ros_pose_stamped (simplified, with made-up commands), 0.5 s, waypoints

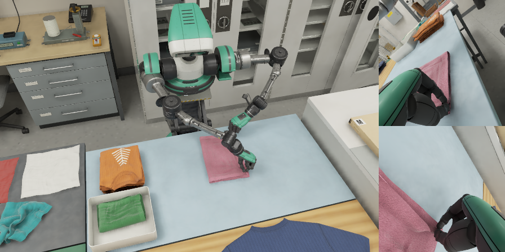R 626 188 829, 29 -7 -95, 0 100 -7, 0, tips 15 40 123, 16 55 124, 7 45 64, -10 42 57, -22 41 52. L 361 197 826, 6 -18 -98, -28 94 -19, 0, tips 15 -40 123, 16 -55 124, 7 -45 63, -10 -43 56, -22 -42 51. Base. Camera 1487 -236 2077, -69 12 -71, 17 99 -1
right_pose: {position: {x: 0.6261, y: 0.1876, z: 0.8295}, orientation: {x: -0.005, y: 0.989, z: -0.037, w: 0.146}}
right_gripper: {position: 0.0000}
right_thumb: {thumb_x: 0.0153, thumb_y: 0.0400, thumb_z: 0.1230}
right_index: {index_x: 0.0164, index_y: 0.0554, index_z: 0.1240}
right_middle: {middle_x: 0.0065, middle_y: 0.0449, middle_z: 0.0643}
right_ring: {ring_x: -0.0099, ring_y: 0.0423, ring_z: 0.0571}
right_little: {little_x: -0.0221, little_y: 0.0409, little_z: 0.0521}
left_pose: {position: {x: 0.3615, y: 0.1967, z: 0.8256}, orientation: {x: -0.145, y: 0.985, z: -0.093, w: 0.016}}
left_gripper: {position: 0.0000}
left_thumb: {thumb_x: 0.0151, thumb_y: -0.0401, thumb_z: 0.1229}
left_index: {index_x: 0.0164, index_y: -0.0549, index_z: 0.1240}
left_middle: {middle_x: 0.0067, middle_y: -0.0449, middle_z: 0.0625}
left_ring: {ring_x: -0.0100, ring_y: -0.0429, ring_z: 0.0559}
left_little: {little_x: -0.0217, little_y: -0.0415, little_z: 0.0511}
base: {forward: 0.0000, left: 0.0000, turn_left: 0.000}

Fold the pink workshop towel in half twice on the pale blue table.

right_pose: {position: {x: 0.6264, y: 0.1879, z: 0.8290}, orientation: {x: -0.004, y: 0.988, z: -0.033, w: 0.148}}
right_gripper: {position: 0.0054}
right_thumb: {thumb_x: 0.0153, thumb_y: 0.0323, thumb_z: 0.1240}
right_index: {index_x: 0.0154, index_y: 0.0612, index_z: 0.1250}
right_middle: {middle_x: 0.0066, middle_y: 0.0444, middle_z: 0.0707}
right_ring: {ring_x: -0.0098, ring_y: 0.0409, ring_z: 0.0647}
right_little: {little_x: -0.0219, little_y: 0.0398, little_z: 0.0566}
left_pose: {position: {x: 0.3611, y: 0.1982, z: 0.8262}, orientation: {x: -0.145, y: 0.985, z: -0.091, w: 0.012}}
left_gripper: {position: 0.0048}
left_thumb: {thumb_x: 0.0153, thumb_y: -0.0330, thumb_z: 0.1240}
left_index: {index_x: 0.0156, index_y: -0.0610, index_z: 0.1252}
left_middle: {middle_x: 0.0057, middle_y: -0.0433, middle_z: 0.0734}
left_ring: {ring_x: -0.0099, ring_y: -0.0399, ring_z: 0.0650}
left_little: {little_x: -0.0208, little_y: -0.0395, little_z: 0.0583}
base: {forward: 0.0001, left: -0.0001, turn_left: 0.000}
